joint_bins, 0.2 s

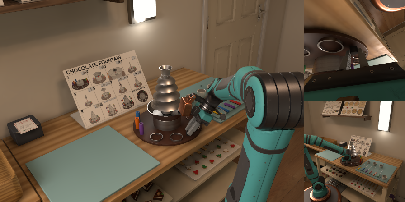R joints 53 -18 136 37 71 -113, 373 -201 35, 41 41 -82, -71 71 0, 23. Camera -136 676 729, 56 -69 -47, -79 -61 -5

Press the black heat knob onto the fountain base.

128 129 129 128 127 127 30
